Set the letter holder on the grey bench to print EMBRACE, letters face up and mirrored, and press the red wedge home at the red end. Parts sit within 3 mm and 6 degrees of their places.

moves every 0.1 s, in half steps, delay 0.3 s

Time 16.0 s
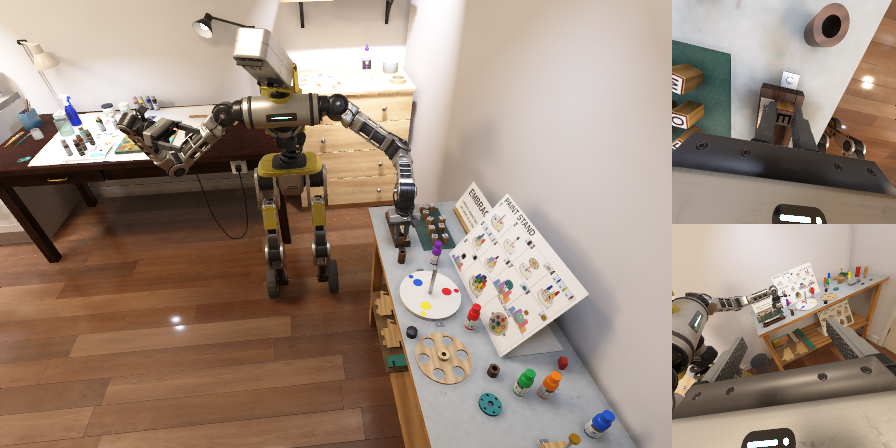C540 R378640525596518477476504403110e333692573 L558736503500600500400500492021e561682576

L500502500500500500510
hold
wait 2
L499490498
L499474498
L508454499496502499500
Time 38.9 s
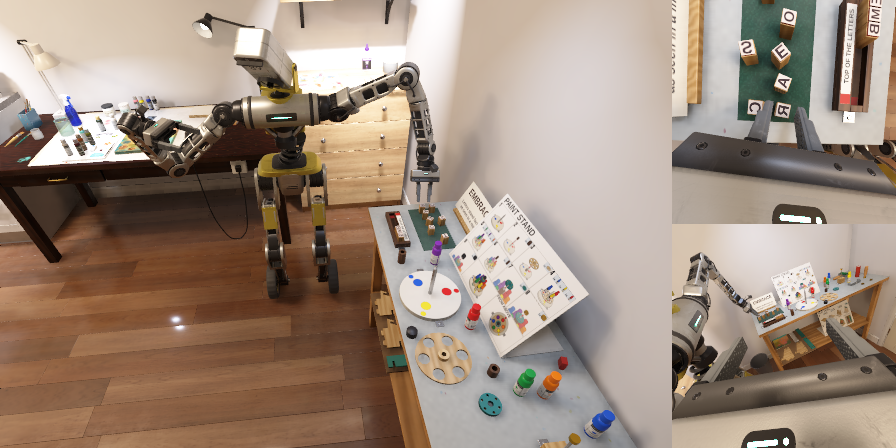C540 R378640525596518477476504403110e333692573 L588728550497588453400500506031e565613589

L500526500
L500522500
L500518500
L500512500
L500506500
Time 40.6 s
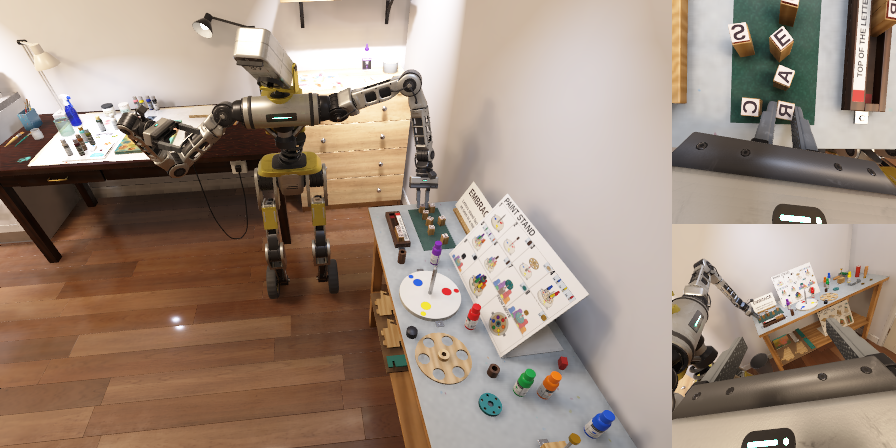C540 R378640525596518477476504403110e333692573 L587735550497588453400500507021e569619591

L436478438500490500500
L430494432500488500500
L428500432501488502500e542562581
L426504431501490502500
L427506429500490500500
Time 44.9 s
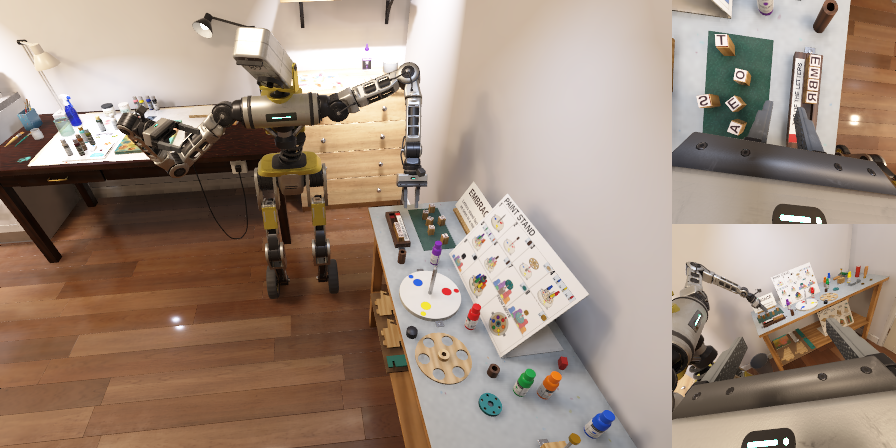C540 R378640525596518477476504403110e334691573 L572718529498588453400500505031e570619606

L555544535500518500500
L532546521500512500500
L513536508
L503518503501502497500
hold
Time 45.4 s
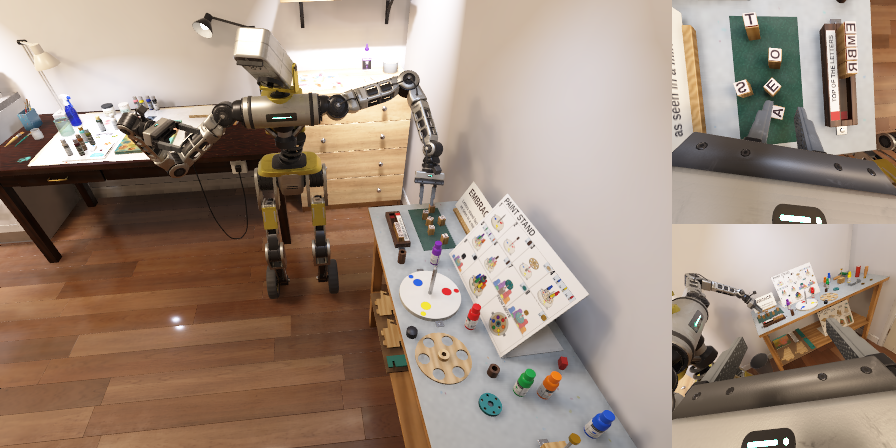C540 R378640525596518477476504403110e333692573 L588725539490587452402500520031e572631618

hold
L500500500500500500500
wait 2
L500508500
L500518500
L499524498
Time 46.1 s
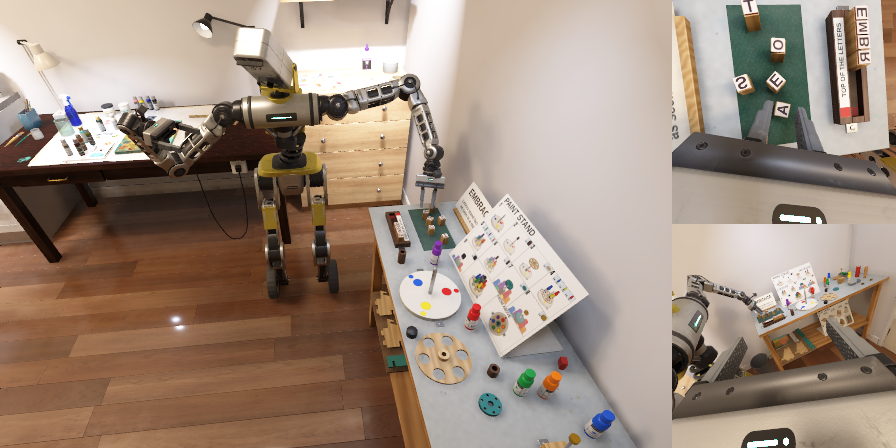C540 R378640525596518477476504403110e333692573 L589728540490588453402500522031e573634617

L499526498
L500524500
L501522502
L500516500
L500512500
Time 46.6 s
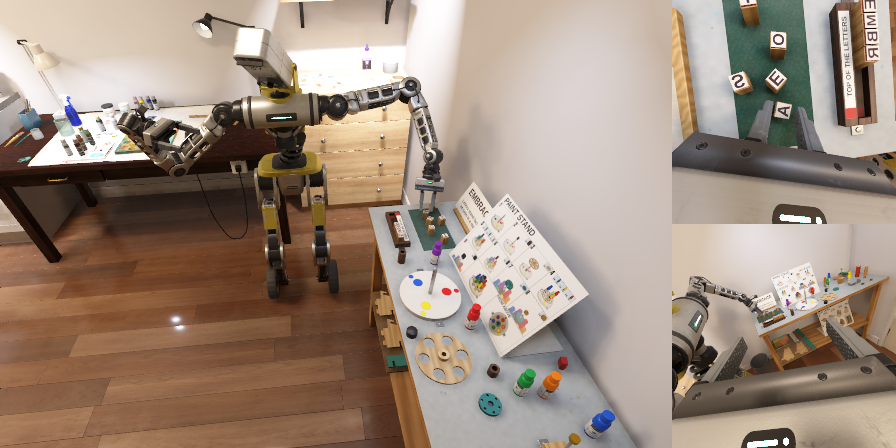C540 R378640525596518477476504403110e333692573 L589733539489588453402500522031e573637615

hold
hold
hold
L500500500500502500481
hold
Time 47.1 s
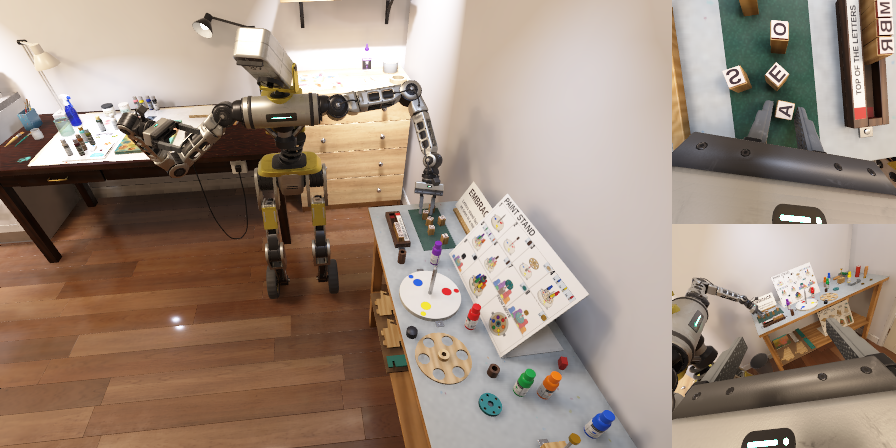C540 R378640525596518477476504403110e333692573 L589737540490588453402500522031e574639614

hold
hold
L500490500
L500470500
L487452493500496500500
L464442486500492500500
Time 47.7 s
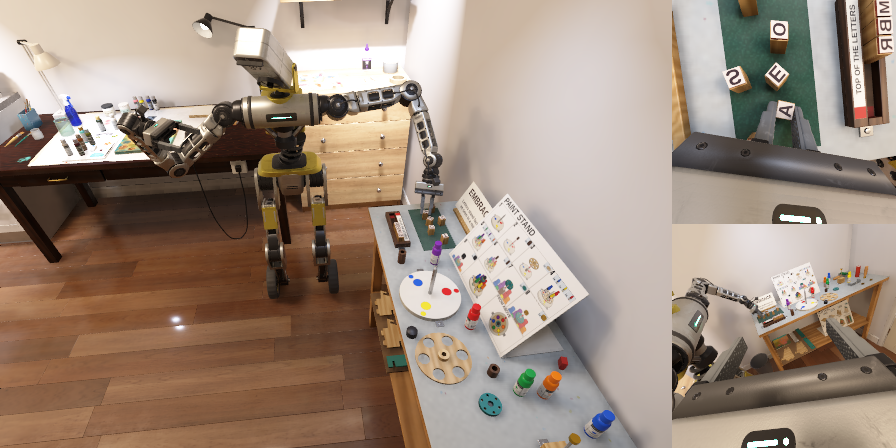C540 R378640525596518477476504403110e333692573 L589737540489588453403500523021e574639614

L449452478500488500500
L447474477500484500500
L447492477500482500500
L447498477500482500500
L449500478499484503500e493464452
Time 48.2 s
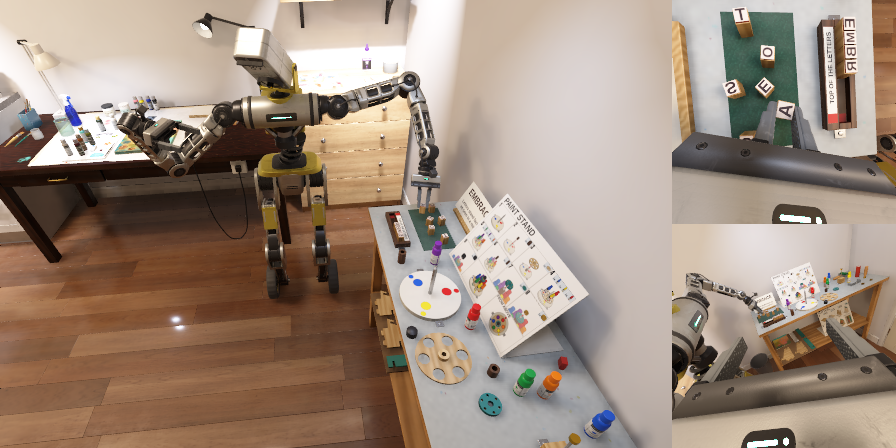C540 R378640525596518477476504403110e333692573 L583725537492588453402501518021e572630616

L450502482499486503500e498488467
L455504485501486502500e506514498
L459504484501486502500e512538513
L460504481500488500500
L456514480500488500500
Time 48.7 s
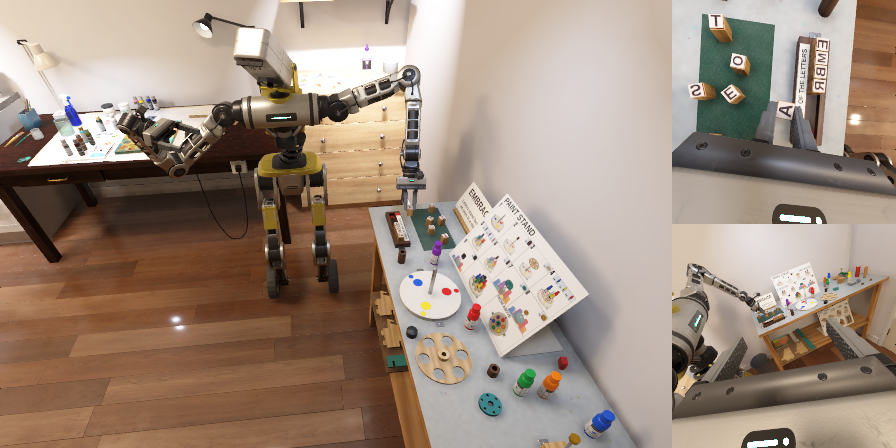C540 R378640525596518477476504403110e333692573 L568724531499588452400500502021e571623606

L456526480500490500500
L473526488
L491520497
hold
L500504500
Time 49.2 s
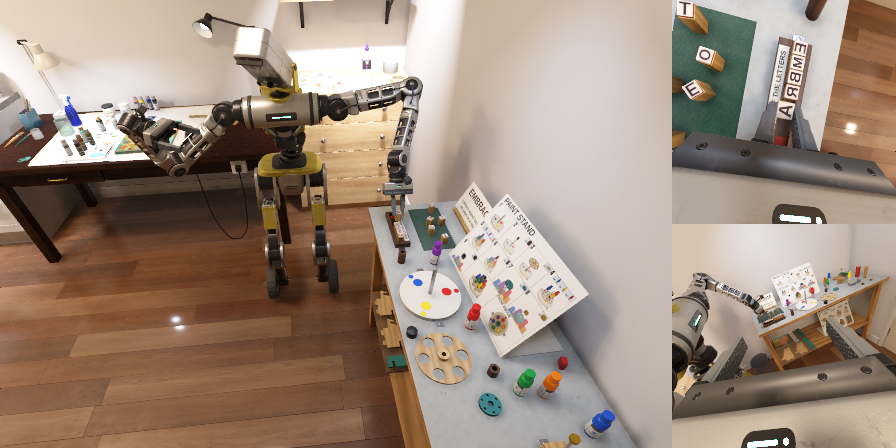C540 R378640525596518477476504403110e334691574 L556728526504588452400500492021e574638607

hold
hold
hold
L500504500
L501506497500498500500
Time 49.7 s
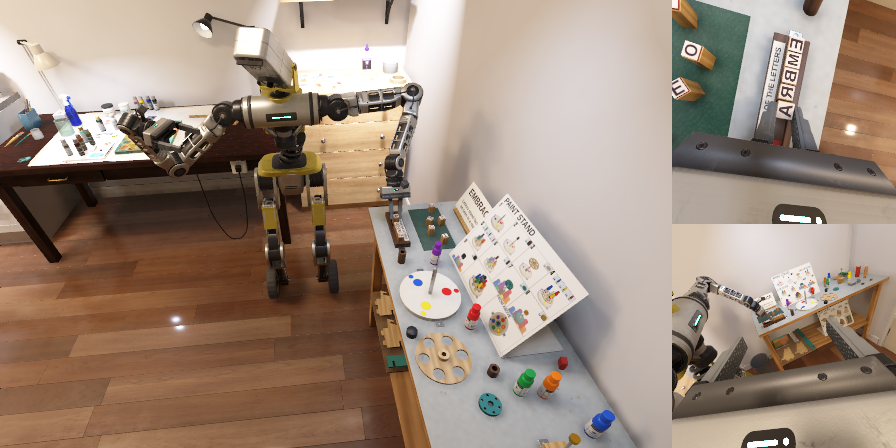C540 R378640525596518477476504403110e334691574 L556730526504588452400500492021e575639607

L501510497
L499510498
L499510498
L499510498
L499510498
L500510500
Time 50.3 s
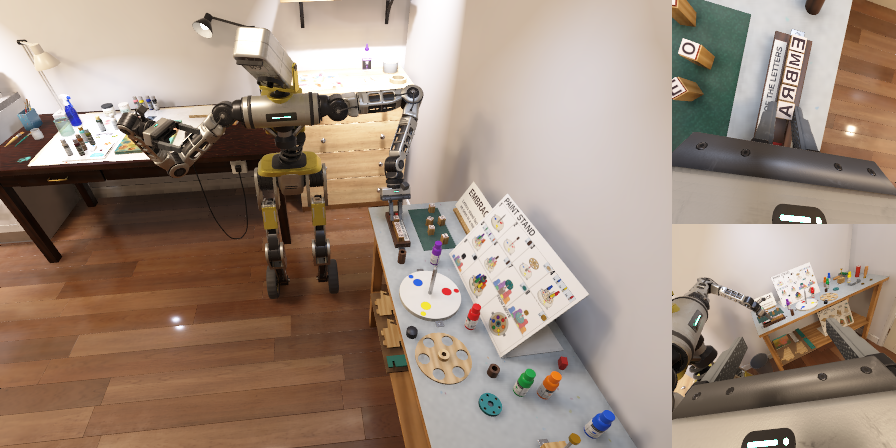C540 R378640525596518477476504403110e334691574 L556732526504588452400500491021e575641606

L500510500
L500510500
hold
hold
L500502500500500500510
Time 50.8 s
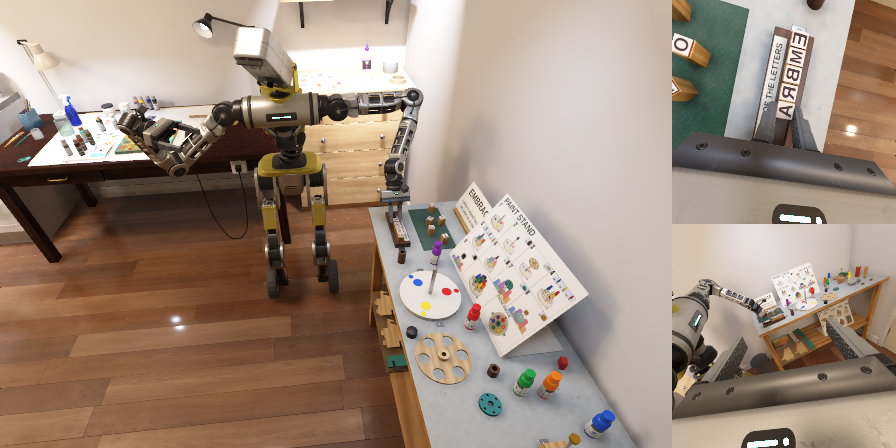C540 R378640525596518477476504403110e334691574 L556735525504588452400500491021e575644606

hold
hold
hold
L500490500
L500470500
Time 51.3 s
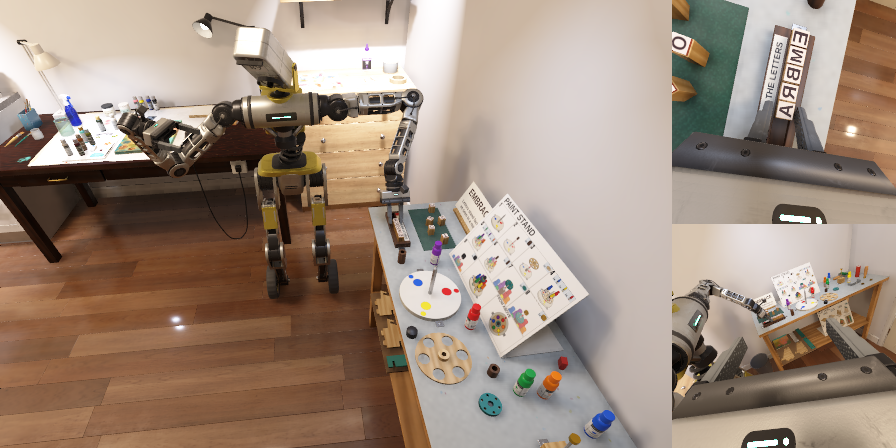C540 R378640525596518477476504403110e334691574 L556735525504588452400500491031e575645606

L508446504
L521424512500502500500
L542428527
L568454542500502500500
L576480547500502500500
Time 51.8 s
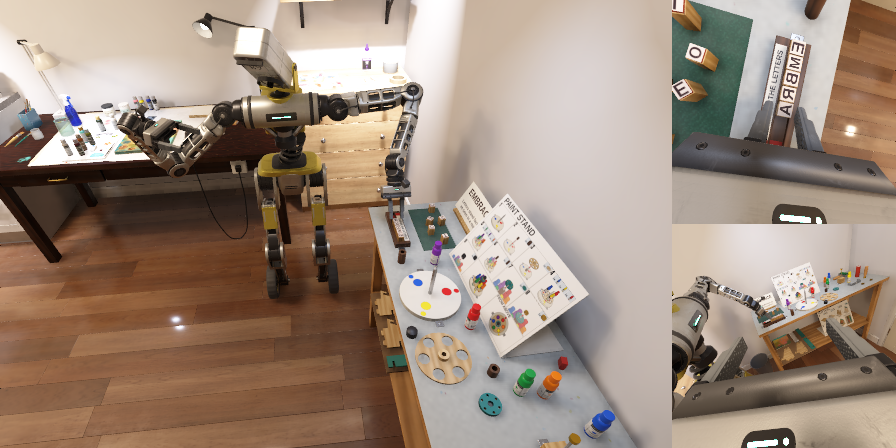C540 R378640525596518477476504403110e334691574 L557727526504588452400500491031e575639607

L566492538e475440487
L556496531499502498500
L551498528
L562500537500502500500e507536567
L578502549e504540566
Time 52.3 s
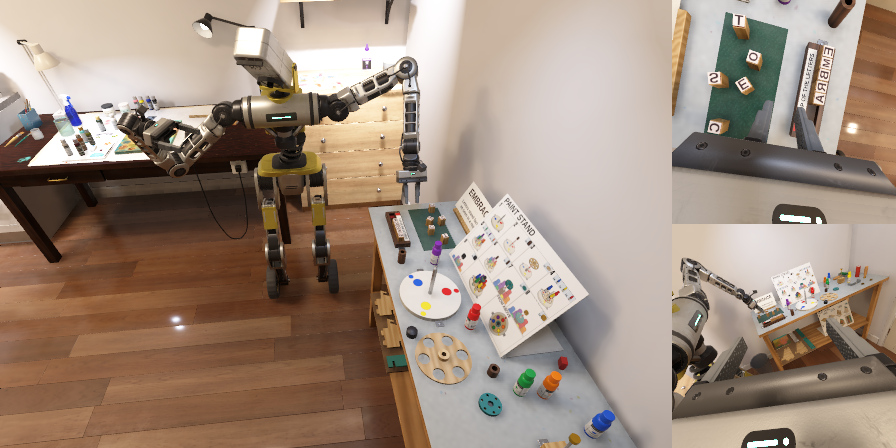C540 R378640525596518477476504403110e334692574 L574718536504588452400500493031e567614607

L581516552500504500500e505546555
L573536546500504500500
L552546532500504500500
L526544517
L508530506
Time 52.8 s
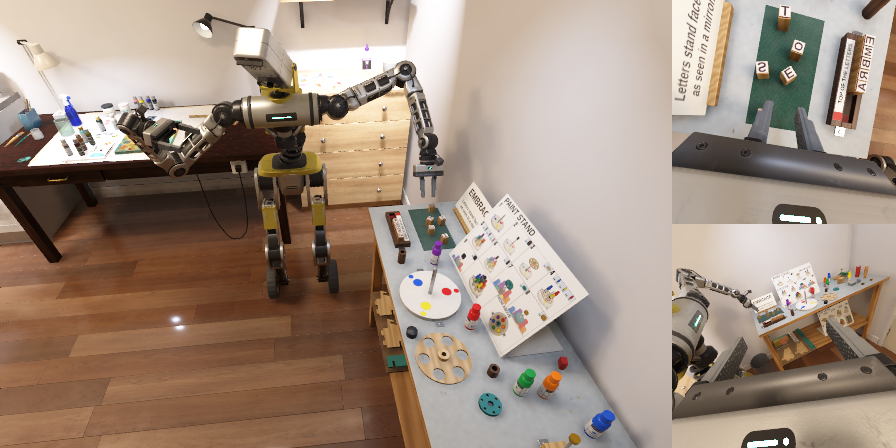C540 R378640525596518477476504403110e333691573 L593720547503587451400500495031e568623622

L503514501
hold
hold
hold
L501508502
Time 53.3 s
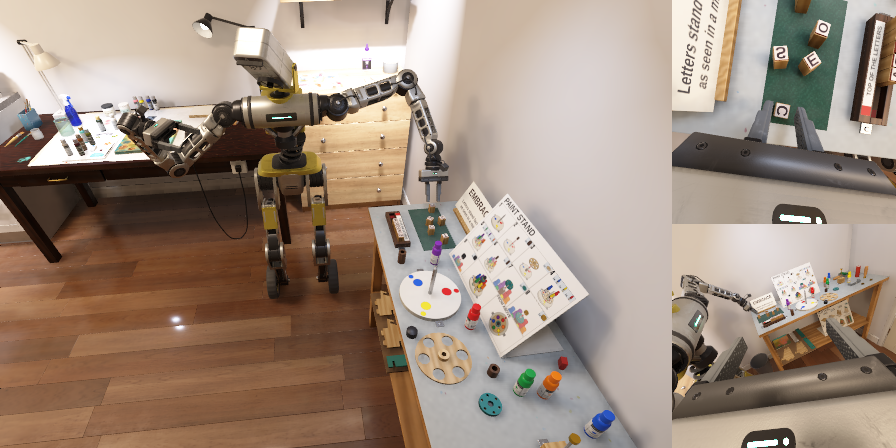C540 R378640525596518477476504403110e333691573 L598728550502587451400500496031e571631623

L501516502
L500522500
L500526500
L500524500
L500522500
L500516500
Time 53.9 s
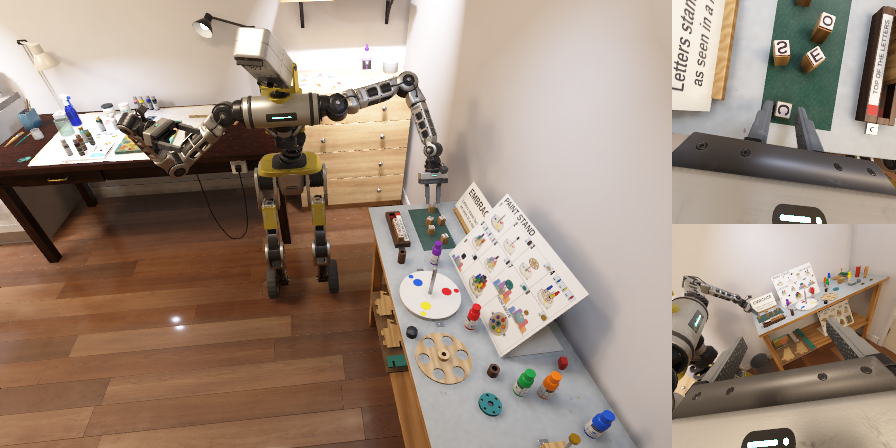C540 R378640525596518477476504403110e333692573 L598733550502587451400500496031e572634622

L500512500
L500506500
hold
hold
L500500500500500500481
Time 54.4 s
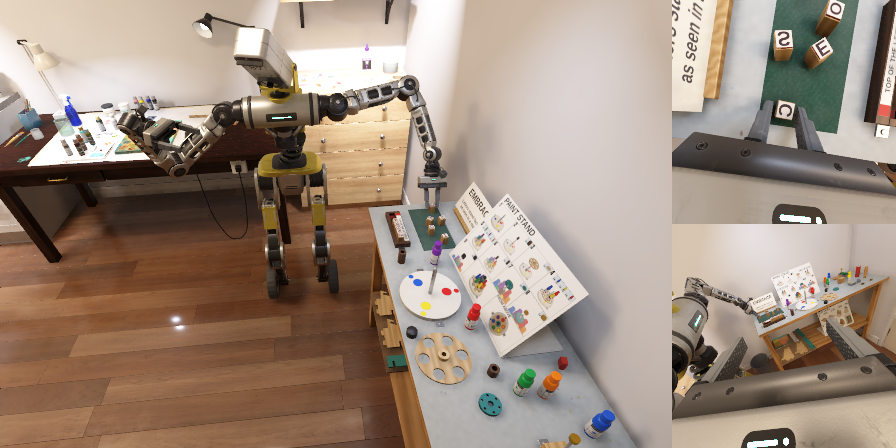C540 R378640525596518477476504403110e333692573 L598736550502587451400500496031e572636621

hold
hold
hold
L500496500
L500482500
L495464497
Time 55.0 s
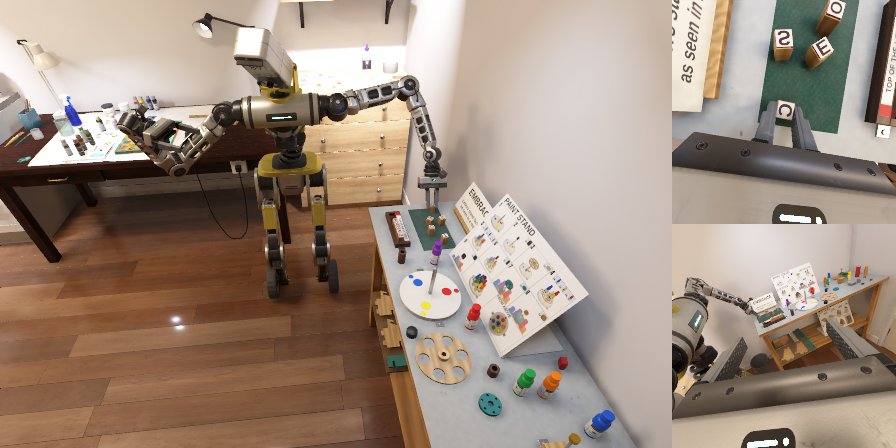C540 R378640525596518477476504403110e333692573 L598737550502587451400500496021e572636621

L474448489
L451442478500498500500
L432460469
L421482464500498500500e495456458
L428496466e498466453
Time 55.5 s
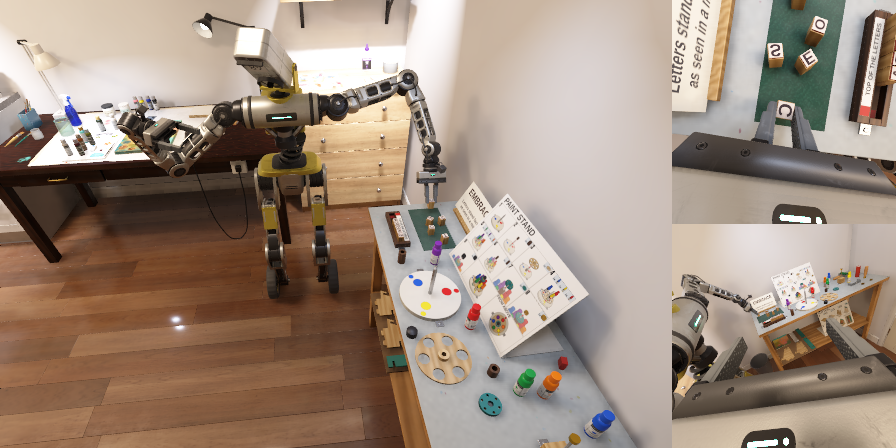C540 R378640525596518477476504403110e333692573 L594728549503587451400500496021e571631622

L443498474501496502500e497474451
L452502480e499484469
L454502481499498503500e505510496
L448502476e510534520
L432504469500498500500e517558520
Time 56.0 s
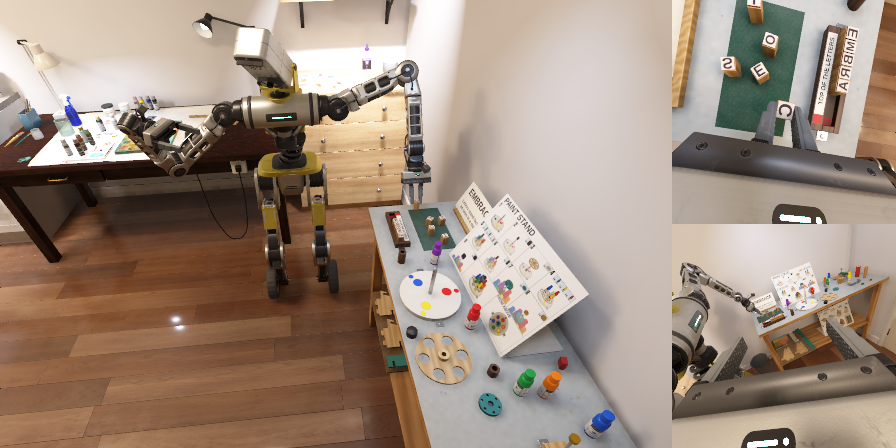C540 R378640525596518477476504403110e333691573 L577724541504588452400501494021e569619612

L419510463500496500500
L433518467
L455526478
L478524490
L493518498
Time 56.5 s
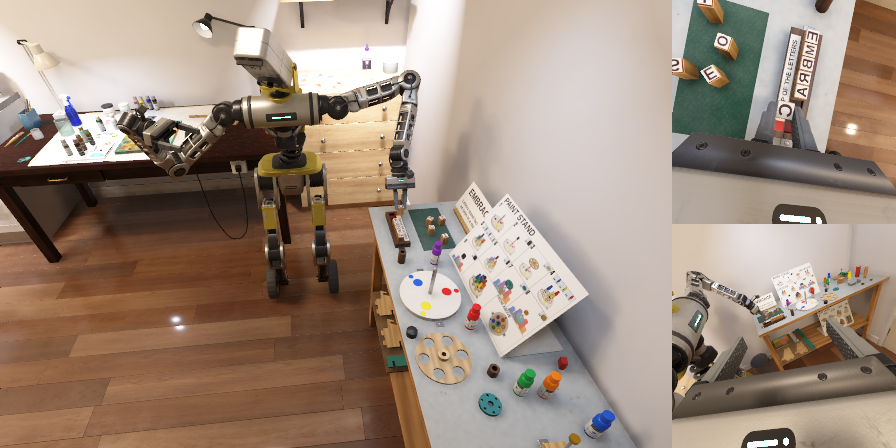C540 R378640525596518477476504403110e333691573 L560726533504587451400500492021e572629613

hold
hold
hold
L500502500
L501504497
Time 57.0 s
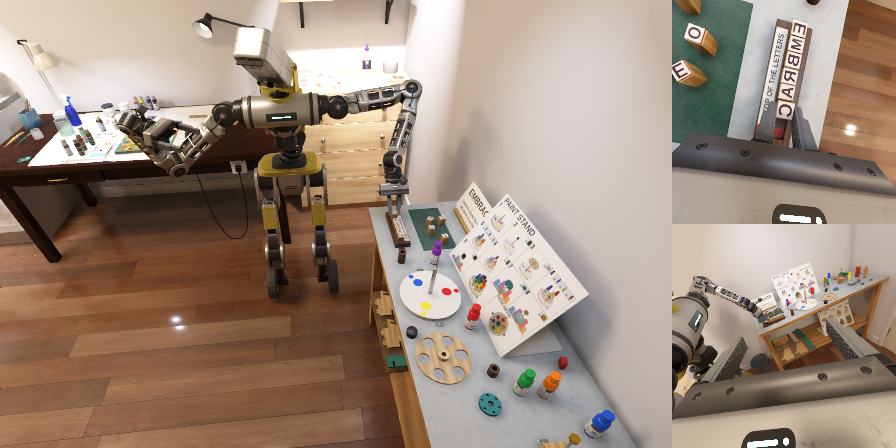C540 R378640525596518477476504403110e334691573 L556730532504587451400500492021e574637611

L501508497
L501508497
L500510500
L500510500
L500510500
L499510498
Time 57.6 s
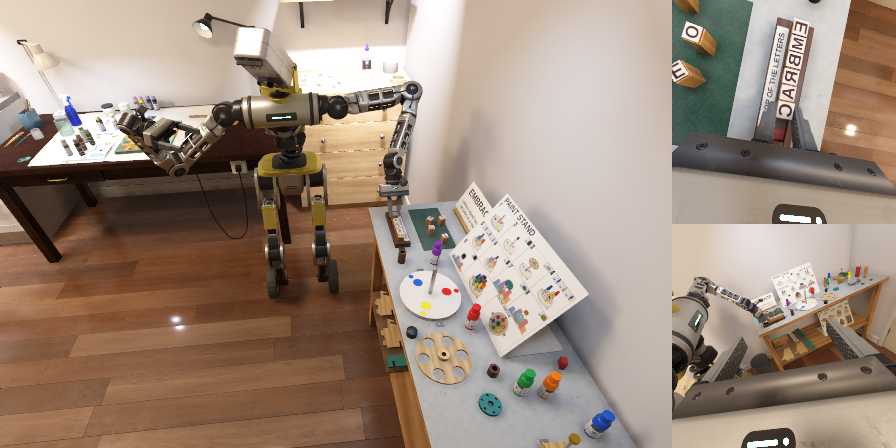C540 R378640525596518477476504403110e334691573 L556732531504587451400500492021e574639610

L499512498
L500510500
L500508500
hold
hold
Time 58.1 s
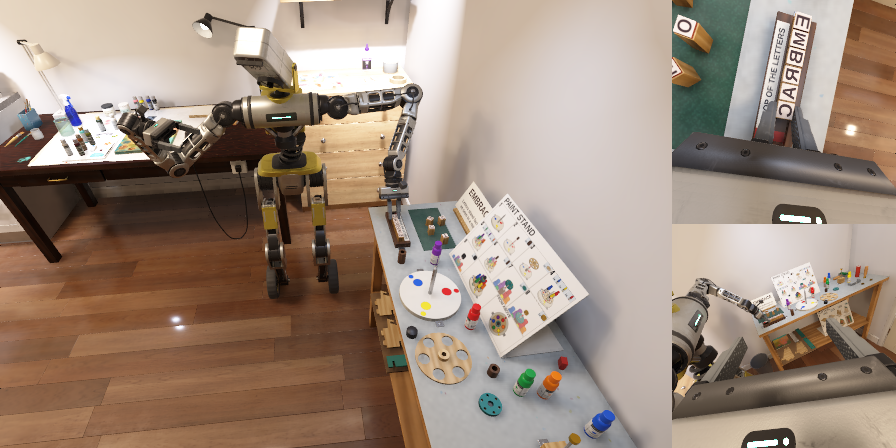C540 R378640525596518477476504403110e334691573 L556735531504587451400500492021e575641610

L500500500
hold
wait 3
L500500500500500500510
hold
hold
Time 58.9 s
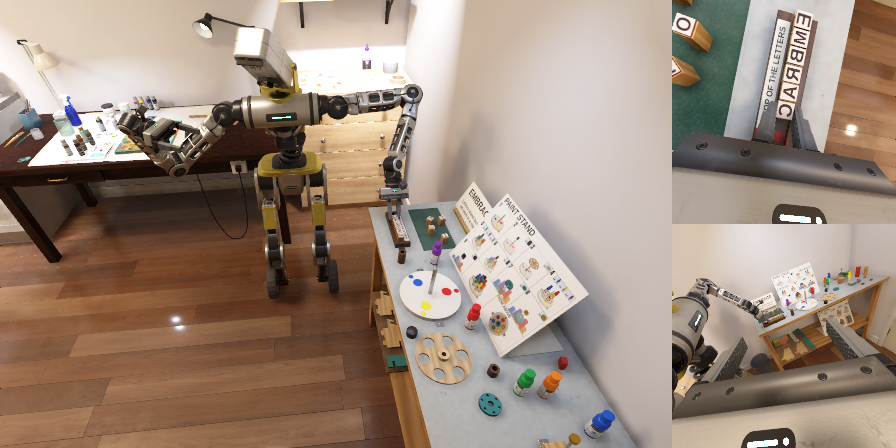C540 R378640525596518477476504403110e334691573 L556735531504587451400500492021e575641609

hold
L500492500
L500474500
L508456498499484498500
L522448497501458497500
L535454497500434500500
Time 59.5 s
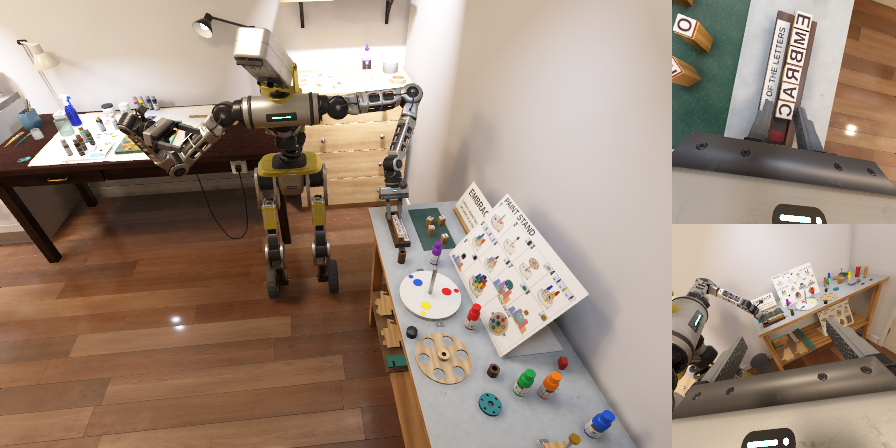C540 R378640525596518477476504403110e334691573 L556734531504587451400500492031e575641610

L546470498500420500500
L549486497500412500500
L549496497500410500500
L548500499499410498500
L548500499499410498500
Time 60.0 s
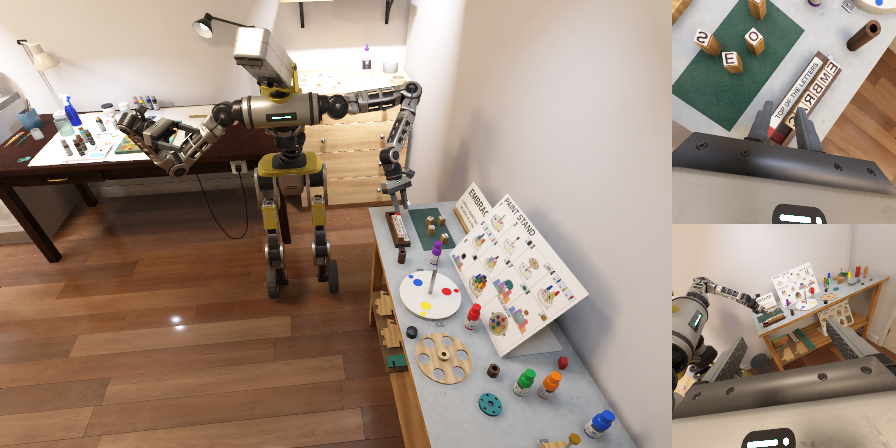C540 R378640525596518477476504403110e334691573 L564723530528587460417500444031e574639611

L546500500499410498500
L546500498499410498500
L546500498501410497500
L548502499502412499500
L550508499500414500500
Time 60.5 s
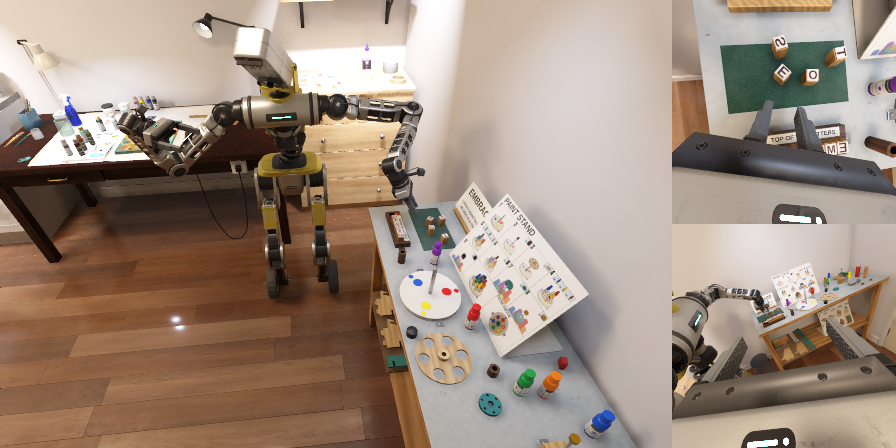C540 R378640525596518477476504403110e334691573 L576723530549587493486500401031e575655600

L550514499499418498500
L540520500501432497500
L525524500501450497500
L513520500499470498500
hold
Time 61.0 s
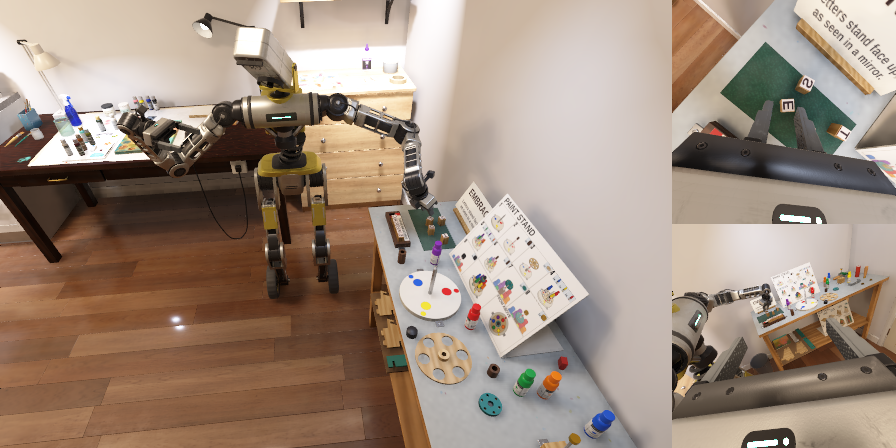C540 R378640525596518477476504403110e334691573 L590726529537587532565500424031e569670583

L500502500500498500500
hold
hold
L502508499
L502516499
L500522500
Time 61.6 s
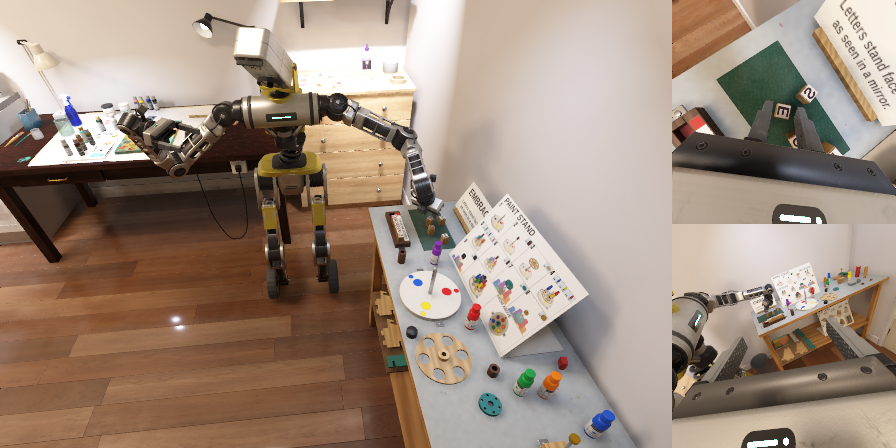C540 R378640525596518477476504403110e334691573 L591728529533587537575500434031e567672580

L500524500
L500524500
L499522498
L499518498
L500512500500500500481
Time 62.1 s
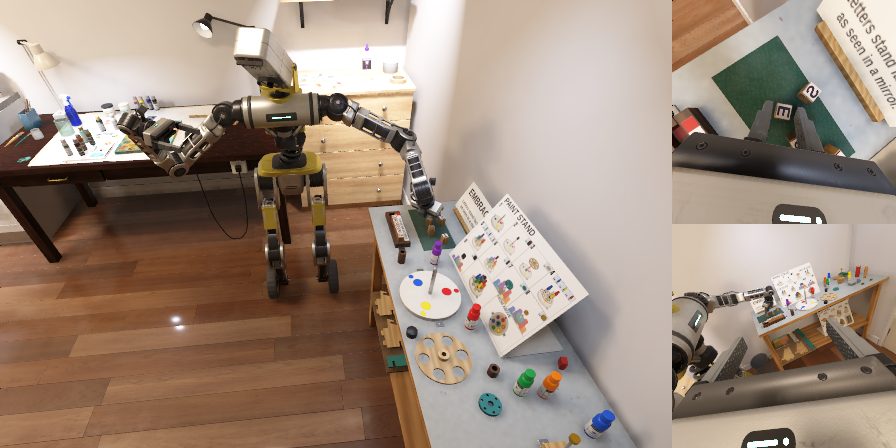C540 R378640525596518477476504403110e334691573 L591732529533587537575500433031e566673580

hold
hold
hold
L500498500
L500480500
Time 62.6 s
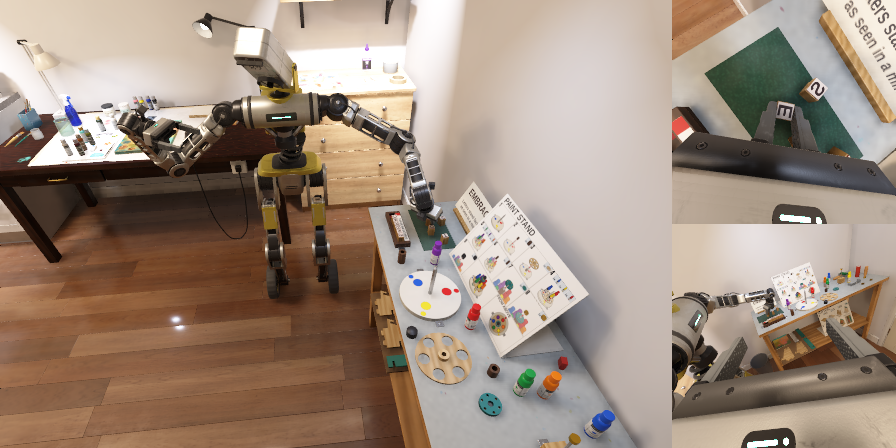C540 R378640525596518477476504403110e334691573 L591736529533587537575500433021e565675579

L500460500500502500500
L492438502500518500500
L482428504500538500500
L467440508500562500500
L454464513500580500500
L450484514501588502500
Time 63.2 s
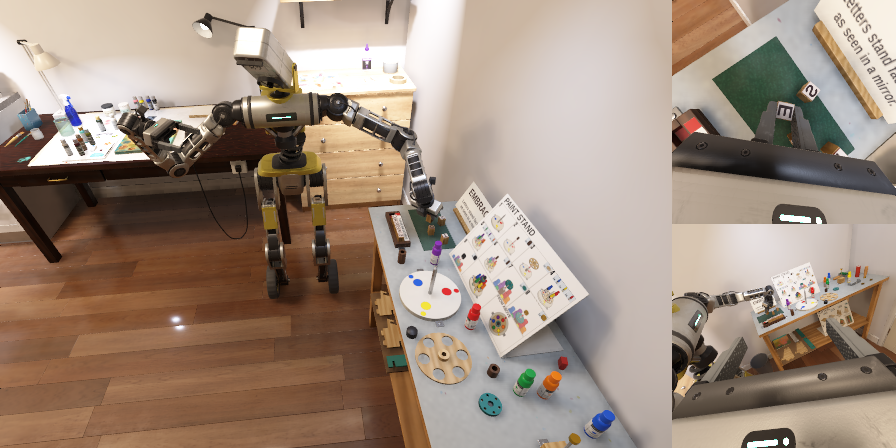C540 R378640525596518477476504403110e334691573 L591729529535587535571500429021e567672581

L450492514501590502500
L449498512501590502500
L451500511501590502500
L451500511501590502500
L451500511500590500500
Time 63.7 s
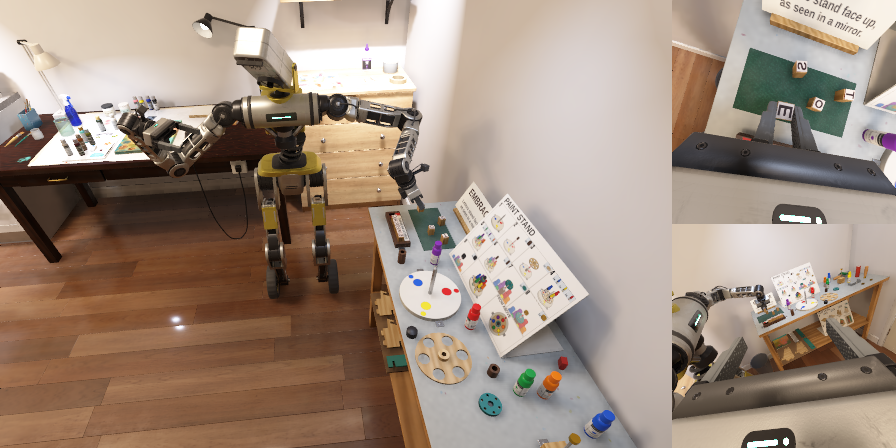C540 R378640525596518477476504403110e334691573 L580719532550587504508500400021e574658598

L451502511500590500500e490426549
L449506512501592502500e485430540
L447512511501592502500
L449522510501588502500
L461536504499570503500
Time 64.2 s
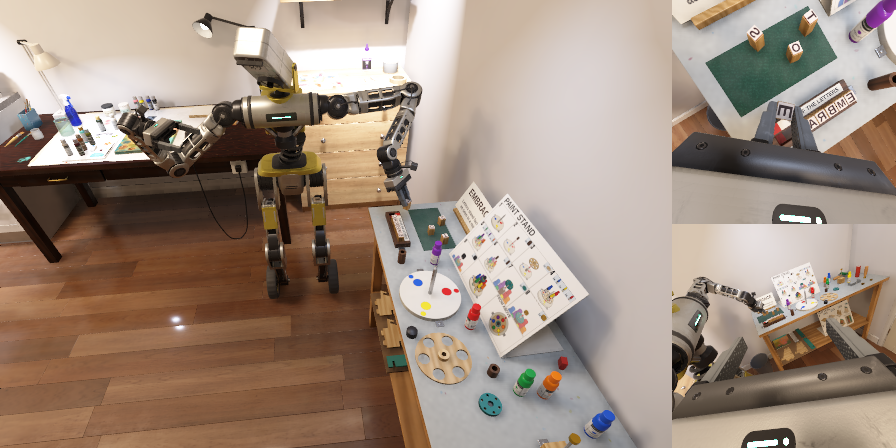C540 R378640525596518477476504403110e334692573 L567719535537587466431501428021e574638611

L477546501498548501500
L489542497500524500500
L497526497500508500500
hold
L500502500
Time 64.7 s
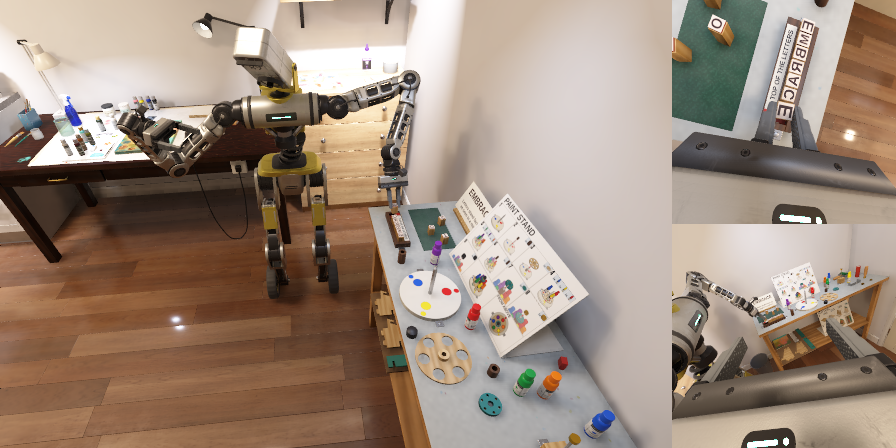C540 R378640525596518477476504403110e334691573 L556727537506587451401500488021e572630614

hold
hold
L499502498
L501504496500498500500
L501506496
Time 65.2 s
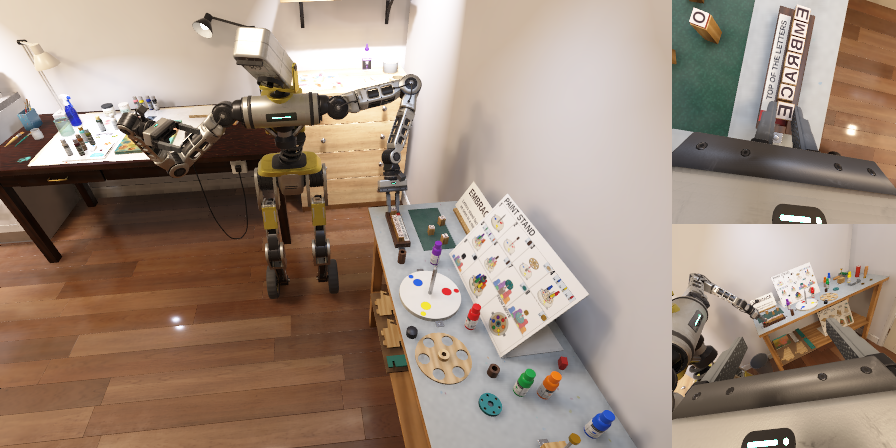C540 R378640525596518477476504403110e334691573 L555730537504587450400500492021e573633613

L501508497
L500510500
L500510500
L499510498
L499510498
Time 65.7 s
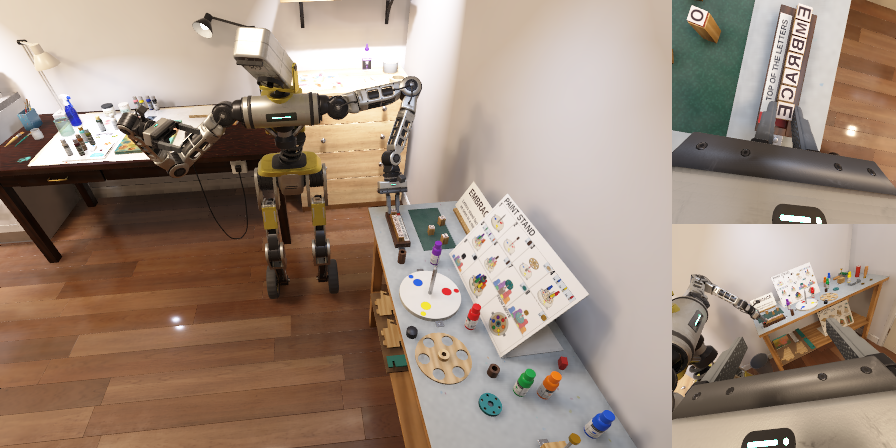C540 R378640525596518477476504403110e334691573 L555732536505587451400500491021e574635612

L501510497
L502510499
L500508500
hold
hold
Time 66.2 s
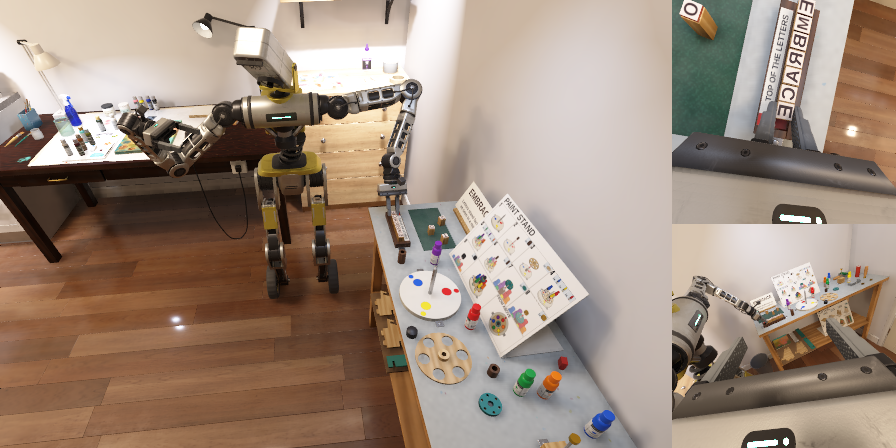C540 R378640525596518477476504403110e334691573 L555734536505587450400500491021e574637611

L500502500501500502510
hold
hold
hold
L500498500
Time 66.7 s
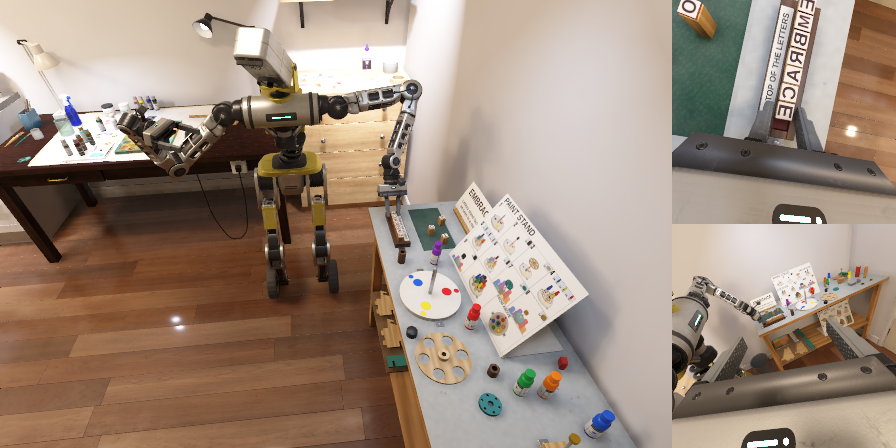C540 R378640525596518477476504403110e334692573 L555735536504587450400500491031e574638611

L500482500
L500462500502502499500
L503438501508504499500
L506422505515506500500
L509418508519510500500e472406492
L511424509523512501500e470416491
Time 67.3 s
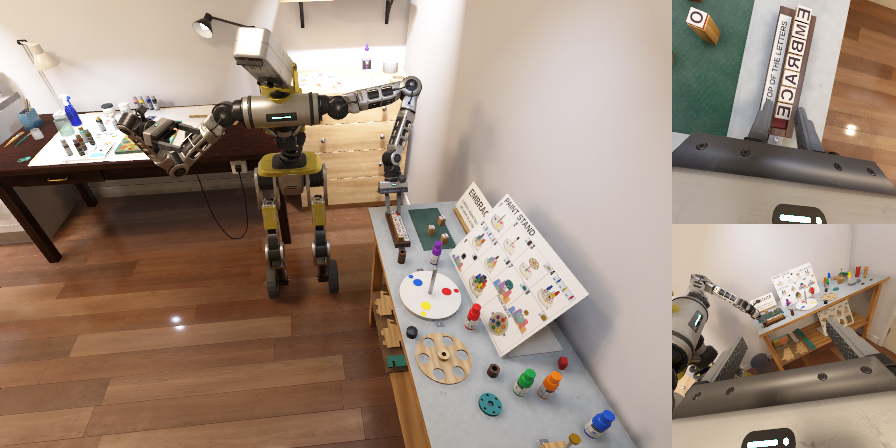C540 R378640525596518477476504403110e334691573 L556728536504588453400500492031e573631613

L521430519528514502500e472438505
L539436536534518502500e479464519
L558450551540520500500
L571476564542522499500
L579494571543522497500
